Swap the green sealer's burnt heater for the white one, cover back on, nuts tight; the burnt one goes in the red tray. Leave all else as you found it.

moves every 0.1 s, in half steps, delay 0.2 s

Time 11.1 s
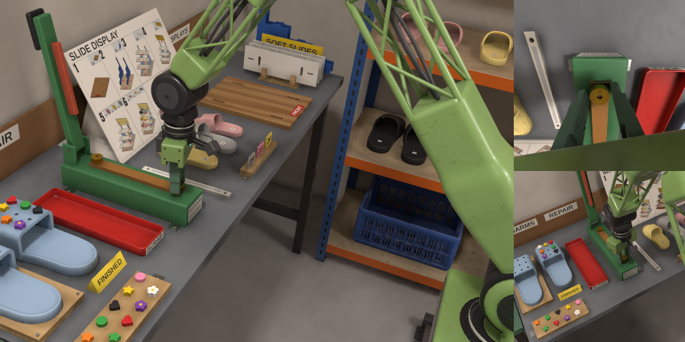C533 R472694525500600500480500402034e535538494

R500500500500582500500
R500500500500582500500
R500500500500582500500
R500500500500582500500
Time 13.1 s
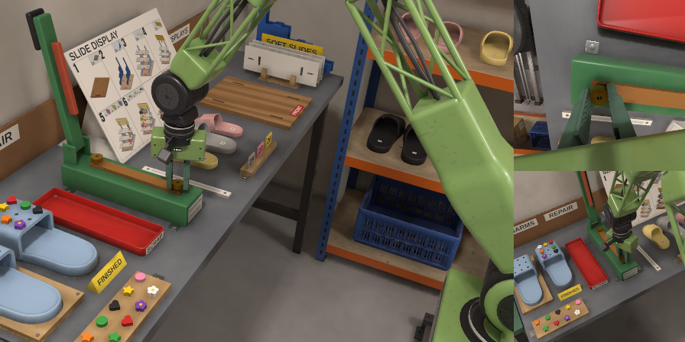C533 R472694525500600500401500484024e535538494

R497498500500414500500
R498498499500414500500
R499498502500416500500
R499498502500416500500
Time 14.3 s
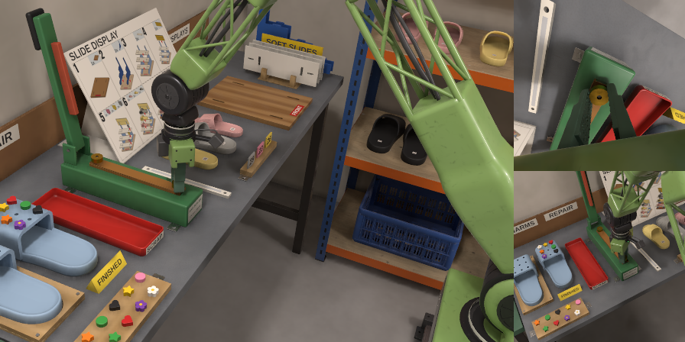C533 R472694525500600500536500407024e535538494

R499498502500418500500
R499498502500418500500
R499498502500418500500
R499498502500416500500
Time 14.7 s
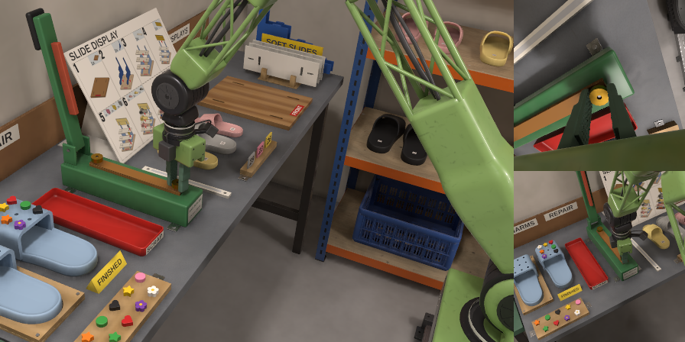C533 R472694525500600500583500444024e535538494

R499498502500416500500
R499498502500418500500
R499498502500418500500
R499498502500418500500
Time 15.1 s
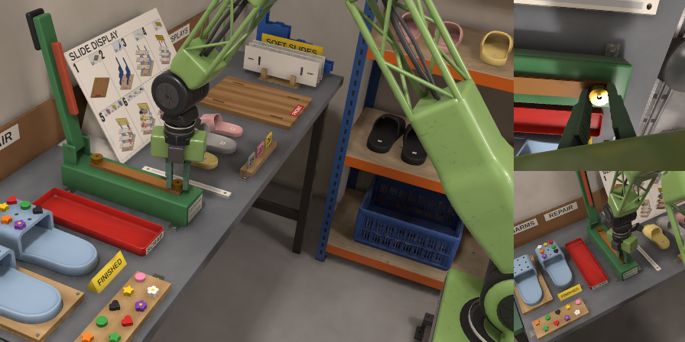C533 R472694525500600500600500503024e535538494

R499498502500416500500
R499498502500416500500
R499498502500438500500
R499498502500472500500
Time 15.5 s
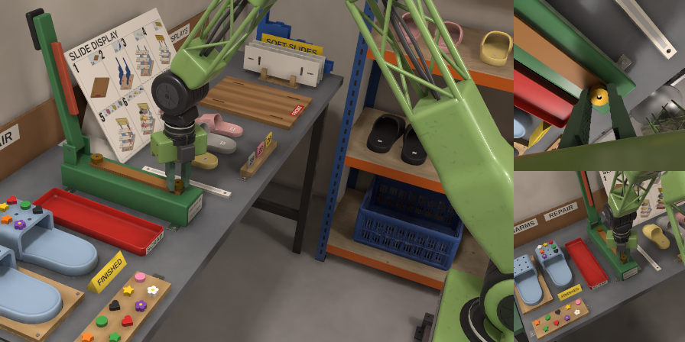C533 R472694525500600500580500560024e535538494

hold
hold
R500500500
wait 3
R500500500500534500510
R499500502500566500500
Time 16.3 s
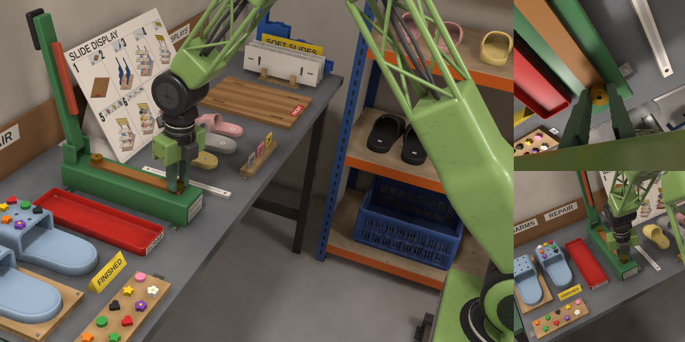C533 R472694525500600500566500575024e535538494

R499498502500578500500
R500498500500580500500
R500500500500582500500
R500502500500584500500
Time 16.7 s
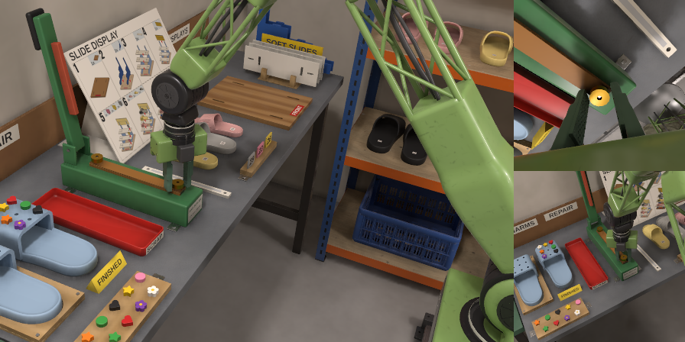C533 R472694525500600500589500545034e535538494

R500500500500584500500
R500498500500582500500
R500500500500582500500
R500502500500582500500
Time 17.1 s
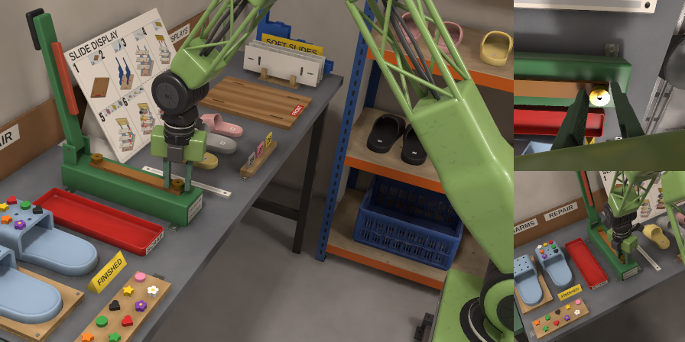C533 R472694525500600500599500484034e535538494

R500500500500582500500
R500500500500582500500
R500500500500582500500
R500500500500582500500
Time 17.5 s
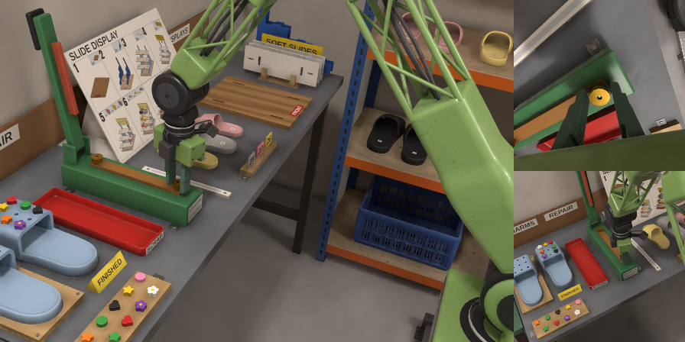C533 R472694525500600500572500431034e535538494

R500500500500582500500
R500500500500582500500
R500500500500582500500
R500500500500584500500
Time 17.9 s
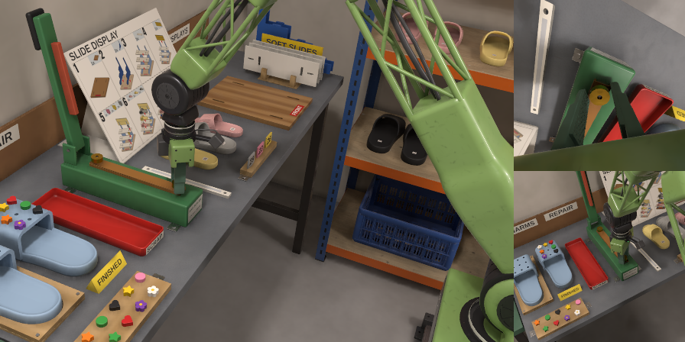C533 R472694525500600500512500401034e535538494

R500500500500584500500
R500500500500582500500
R500500500500582500500
R500500500500582500500
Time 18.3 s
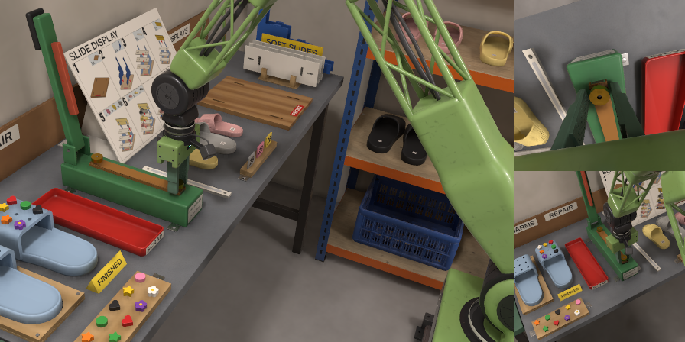C533 R472694525500600500458500409034e535538493

R500500500499582502500
R500500500499582502500
R500498500500582500500
R498500499500582500500
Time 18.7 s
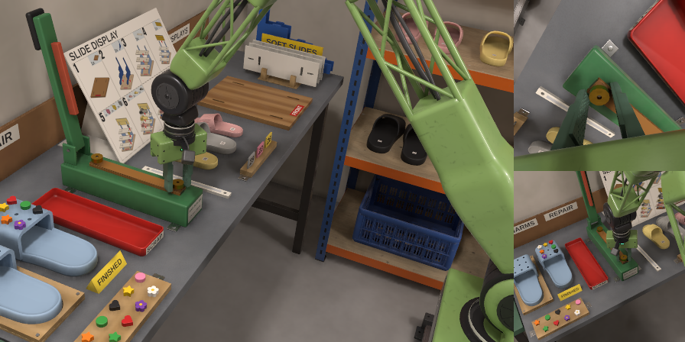C533 R472694525500600500414500449034e535538494

R500500500500582500500
R500500500500582500500
R500500500500582500500
R500500500500582500500
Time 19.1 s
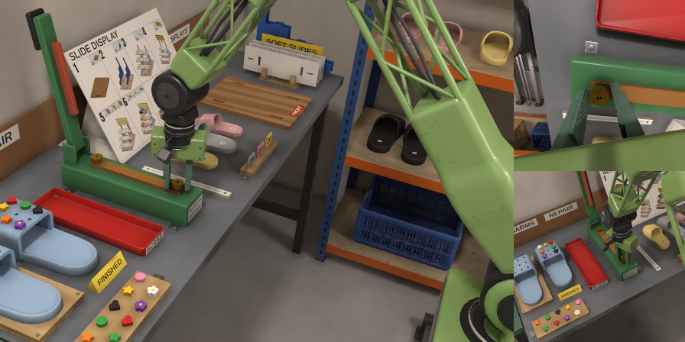C533 R472694525500600500400500508034e535538494

R500500500500582500483
R500500500500534500500
R500500500500468500500
R500500500500428500500
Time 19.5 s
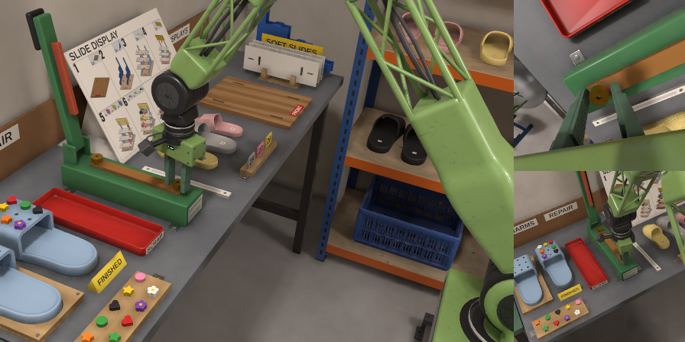C533 R472694525500600500423500564033e535538493

R500500500500418500500
R500500500500416500500
R499500502500416500490
R499500502500418500500
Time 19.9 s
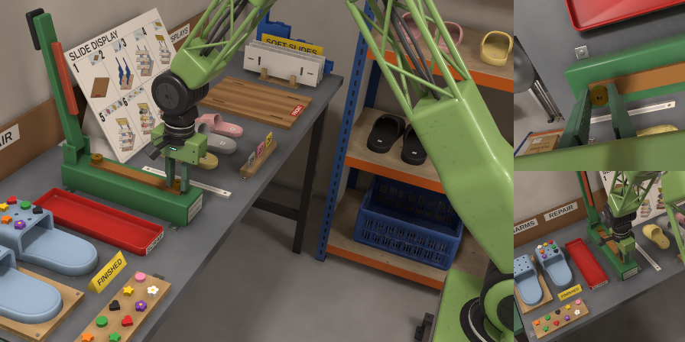C533 R472694525500600500403500522025e535538493

R500500500500418500500
R500500500500418500500
R500500500500418500500
R500500500500418500500
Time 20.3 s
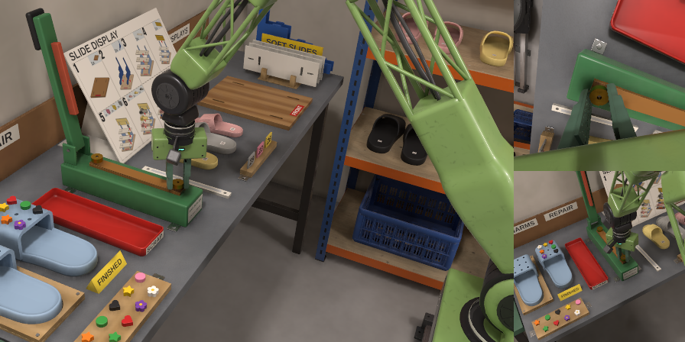C533 R472694525500600500408500462024e535538494

R500500500500418500500
R500500500500416500500
R500500500500416500500
R500500500500418500500
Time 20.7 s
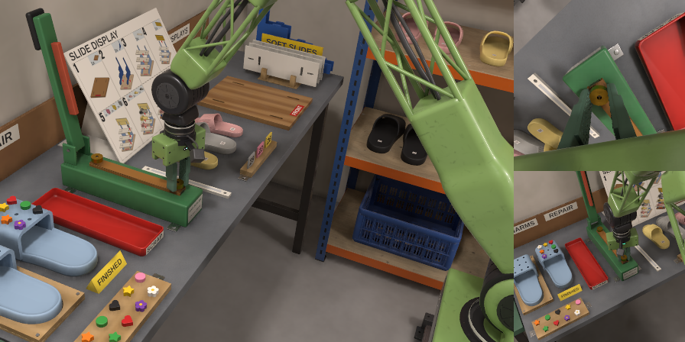C533 R472694525500600500440500420024e535538494

R500500500500418500500
R500500500500418500500
R500500500500418500500
R500500500500418500500
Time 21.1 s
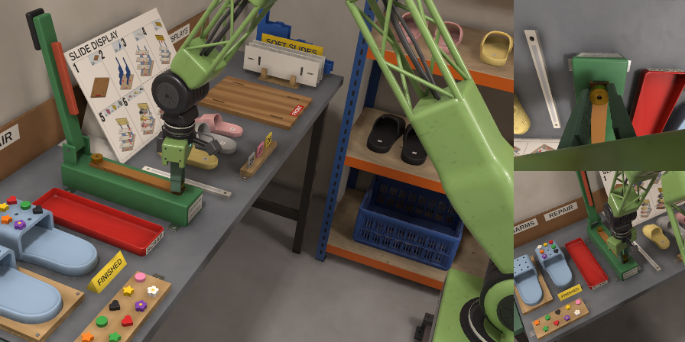C533 R472694525500600500497500400024e535538494

R500500500500418500500
R500500500500416500500
R500500500500416500500
R500500500500418500500
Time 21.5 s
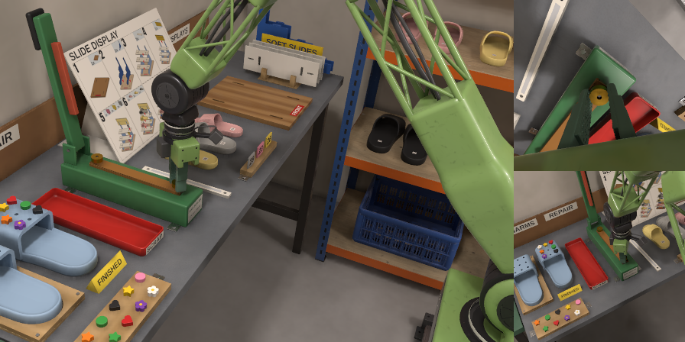C533 R472693525500600500555500416024e535538494

R499500502500418500500
R499500502500418500500
R499500502500418500500
R500500500500418500500
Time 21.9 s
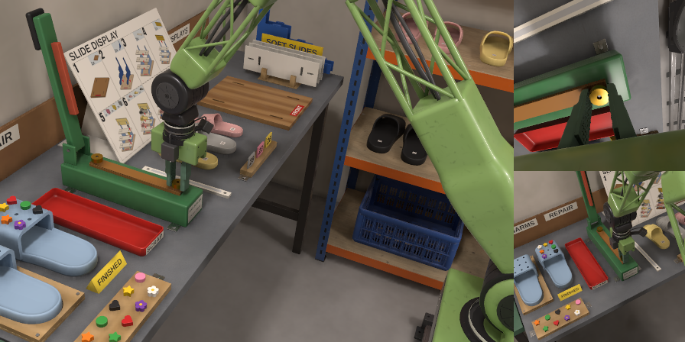C533 R472693525500600500593500464024e535538494

R499500502500418500500
R499500502500416500500
R499500502500416500500
R499500502500418500500
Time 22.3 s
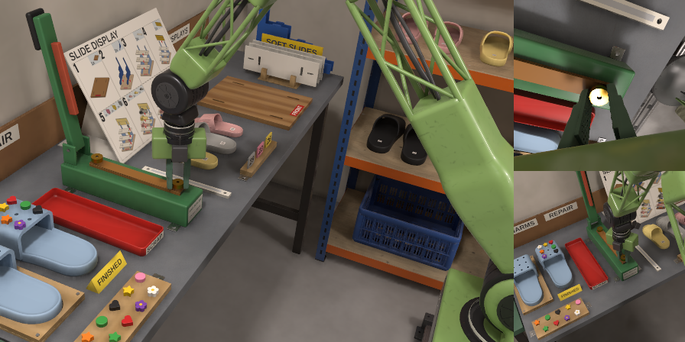C533 R472693525500600500595500531024e535538494

R499500502500436500500
R499500502500468500500
hold
hold
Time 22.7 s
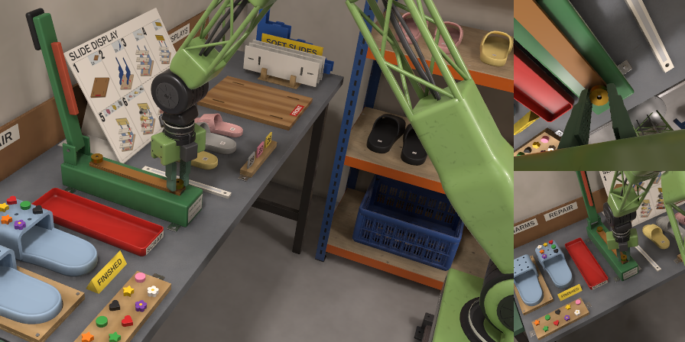C533 R472693525500600500569500572024e535538493

R500500500500500500500
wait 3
R500500500499536502510
R500500500499570502500
R500500500500582500500
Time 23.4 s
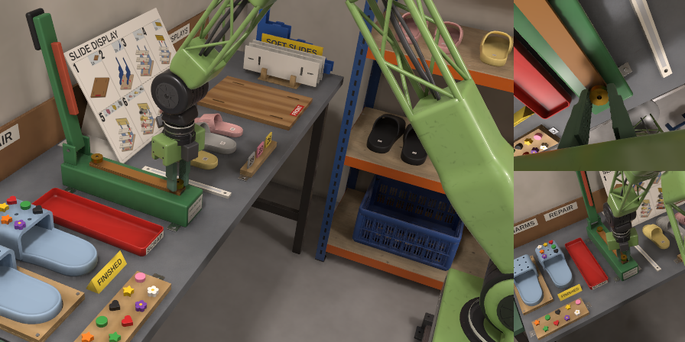C533 R472693525500600500566500575024e535538493

R499500502500582500500
R500500500500582500500
R500500500500584500500
R500500500500582500500
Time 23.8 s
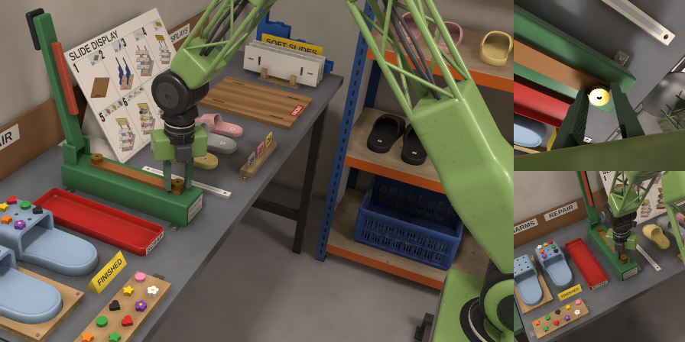C533 R472693525500600500596500529034e535538494

R500500500500582500500
R500500500500582500500
R500500500500582500500
R500500500500582500500
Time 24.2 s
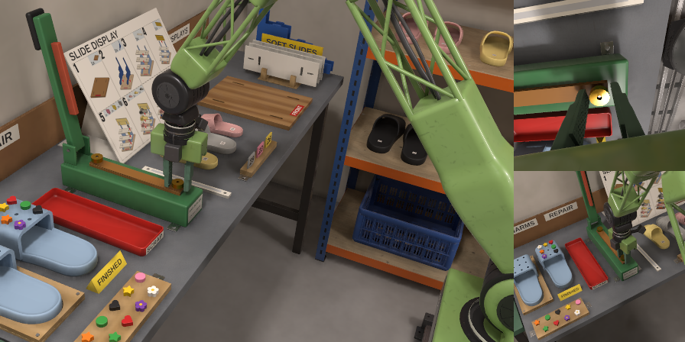C533 R472693525500600500595500469034e535538494

R500500500500584500500
R500500500500584500500
R500500500500582500500
R500500500500582500500
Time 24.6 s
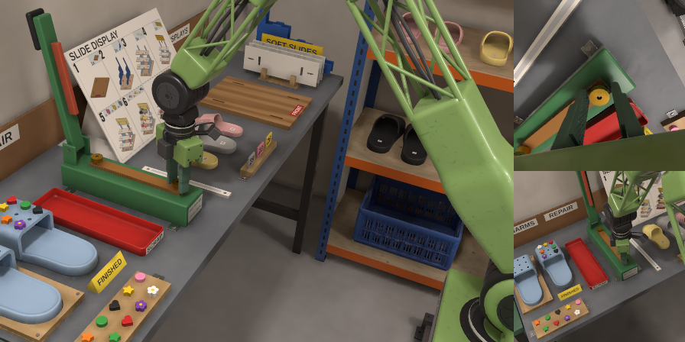C533 R472693525500600500559500419034e535538493

R500500500500582500500
R500500500500582500500
R500500500500582500500
R500500500500582500500
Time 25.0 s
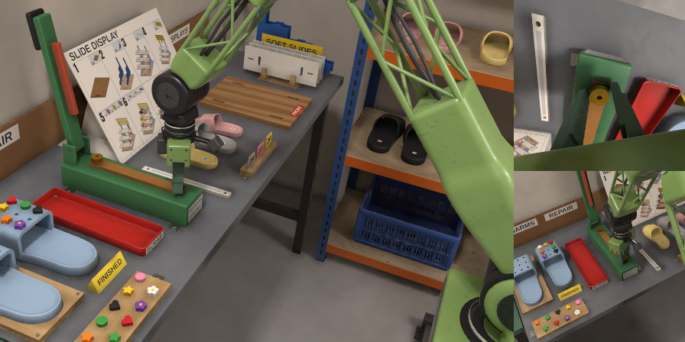C533 R472693525500600500502500400034e535538493

R500500500500582500500
R500500500500582500500
R500500500500582500500
R500500500499582502500
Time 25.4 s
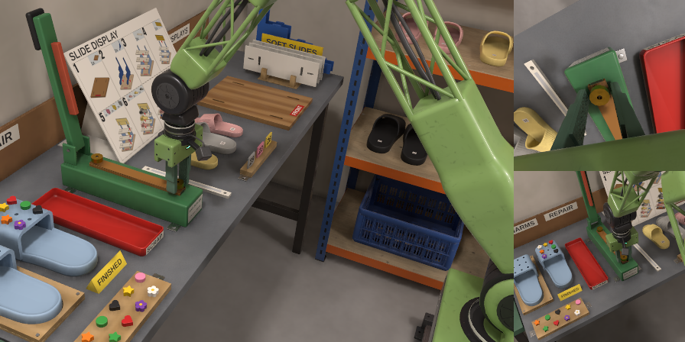C533 R472693525500600500444500417034e535538493

R500500500499582502500
R500500500500584500500
R498500499500584500500
R500500500500582500500
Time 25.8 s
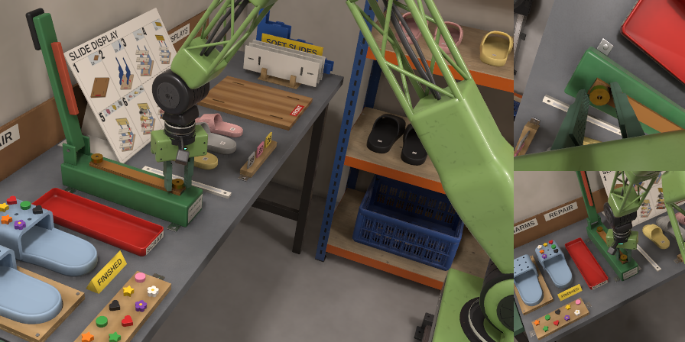C533 R472693525500600500404500472034e535538494

R500500500500582500500
R500500500500582500500
R500500500500582500500
R500498500500578500483
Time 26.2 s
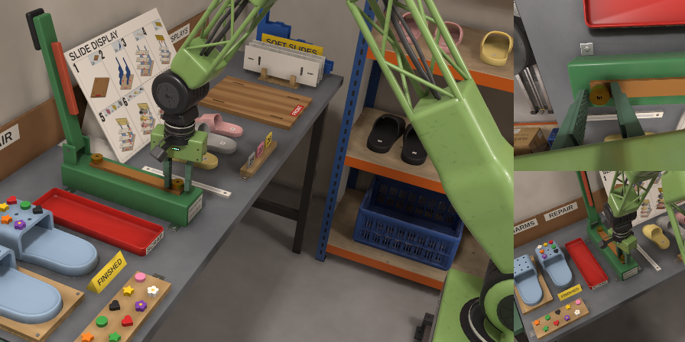C533 R472693525500600500403500525034e535538493

R500500500500528500500
R500500500500462500500
R500500500500426500500
R500500500500418500500
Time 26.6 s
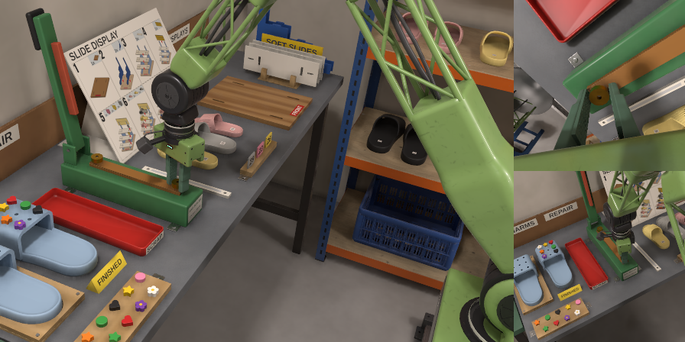C533 R472693525500600500424500565026e535538493

R500500500500416500500
R500500500500416500490
R500500500500418500500
R500500500500418500500
